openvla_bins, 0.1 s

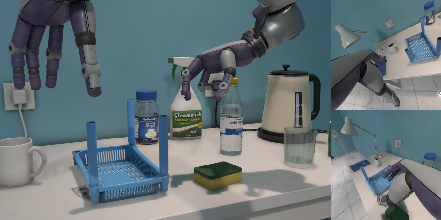R 78 -36 754, -37 84 -40, -83 -10 55, 58, tips 16 15 137, 26 89 138, 5 89 137, -11 31 88. L -132 -37 471, 1 98 18, 72 12 -68, 106, tips 17 12 136, 28 -115 137, 5 -116 138, -18 -116 134. Camera 310, -1 -98 -18

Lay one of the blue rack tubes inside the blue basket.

118 135 126 118 123 136 144 128 128 128 128 128 128 128 128 128 128 128 128 128 128 128 128 128 128 255 128 128 128 128 128 128 128 128 128 128 128 128
